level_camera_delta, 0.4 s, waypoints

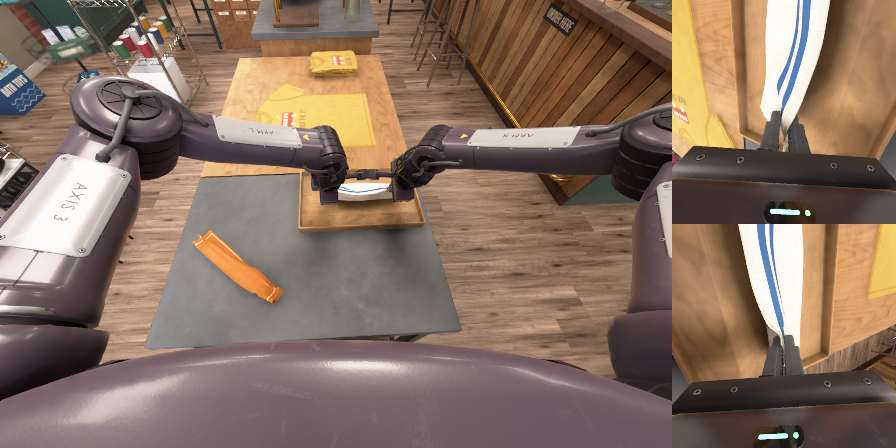R 175 581 502, -3 87 49, -5 -49 87, 3. L -24 580 491, -3 87 49, 5 49 -87, 10. Base. Head 0 57. Camera 644, 0 84 54, 100 0 0

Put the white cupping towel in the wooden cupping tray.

R502531454480500499525 L503531455480500498518 B500500500
